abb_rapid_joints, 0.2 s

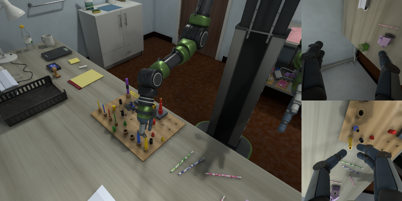R joints 0 17 71 16 -52 154, 634 -202 147, -1 -1 -100, -94 -34 1, 23, tips 0 -20 146, 12 20 147, -12 20 147. L joints 0 -3 132 0 -110 0, 547 223 405, 86 0 -51, -51 0 -86, 126, tips 0 75 145, 12 -74 147, -12 -74 147. Torso joints 777. Base. Camera 1047 142 775, -60 -46 -65, -60 80 -1
T_ROB_R: MoveAbsJ [0.4,17.1,71.0,16.1,-51.6,153.6], vmax, fine, tool0;
T_ROB_R: g_MoveTo 23.0;
T_ROB_R: Set_thumb [0.0,-20.5,145.8];
T_ROB_R: Set_index [11.5,19.7,146.6];
T_ROB_R: Set_middle [-11.5,19.6,147.0];
T_ROB_L: MoveAbsJ [0.3,-2.8,132.4,0.0,-110.2,-0.1], vmax, fine, tool0;
T_ROB_L: g_MoveTo 126.1;
T_ROB_L: Set_thumb [0.0,75.2,145.4];
T_ROB_L: Set_index [11.5,-74.1,146.5];
T_ROB_L: Set_middle [-11.5,-74.1,146.5];
Set_torso [777.3];
Set_base [0.0,0.0,0.0];

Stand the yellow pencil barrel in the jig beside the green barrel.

T_ROB_R: MoveAbsJ [0.1,18.0,68.7,16.2,-49.8,153.4], vmax, fine, tool0;
T_ROB_R: g_MoveTo 22.9;
T_ROB_R: Set_thumb [0.0,-20.4,145.8];
T_ROB_R: Set_index [11.5,19.6,146.6];
T_ROB_R: Set_middle [-11.5,20.3,147.1];
T_ROB_L: MoveAbsJ [0.3,-2.9,132.5,0.1,-110.2,-0.1], vmax, fine, tool0;
Set_base [0.2,0.0,0.0];
